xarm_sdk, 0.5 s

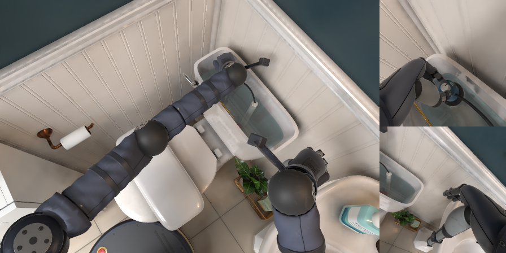R 609 53 523, 0 0 -100, 100 0 0, 96, tips 15 -12 123, 21 106 124, 4 106 125, -13 107 122, -28 104 102. L 765 438 287, 20 -4 -98, -31 -95 -2, 7, tips 16 -31 124, 15 -61 126, 7 -45 62, -10 -42 56, -22 -42 51. Camera 351 103 1151, 18 27 -95, 83 -56 0
right.set_servo_cartesian([608.6, 53.4, 523.3, -179.9, 0.0, 90.0])
right.set_gripper_position(850)
right.move_thumb(14.9, -12.0, 123.1)
right.move_index(21.1, 105.6, 124.2)
right.move_middle(3.9, 106.3, 125.3)
right.move_ring(-12.6, 106.7, 121.6)
right.move_little(-28.2, 104.3, 102.2)
left.set_servo_cartesian([764.9, 437.7, 287.3, -178.6, -11.9, -18.3])
left.set_gripper_position(60)
left.move_thumb(15.9, -31.1, 123.9)
left.move_index(15.4, -60.6, 125.7)
left.move_middle(6.6, -45.1, 62.3)
left.move_ring(-10.0, -42.3, 56.1)
left.move_little(-21.9, -41.9, 51.1)

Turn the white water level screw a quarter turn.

right.set_servo_cartesian([608.1, 53.3, 523.7, -179.9, 0.0, 90.0])
left.set_servo_cartesian([765.0, 437.5, 288.0, -178.6, -11.8, -18.3])
left.set_gripper_position(99)
left.move_thumb(15.6, -27.4, 124.0)
left.move_index(15.4, -64.0, 125.7)
left.move_middle(6.5, -45.1, 62.3)
left.move_ring(-10.4, -41.8, 56.6)
left.move_little(-21.5, -42.0, 51.3)
